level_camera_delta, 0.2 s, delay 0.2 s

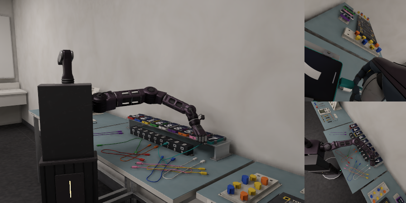R 285 480 1376, 7 100 3, 36 1 -93, 0, tips 11 33 90, 16 44 91, 6 38 53, -8 36 47, -18 35 43. Base. Camera 569, 0 17 99, 100 -1 0

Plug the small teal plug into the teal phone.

R508500510500499500500t506513491i503486490m500500500r500499500l500500500 B500500500
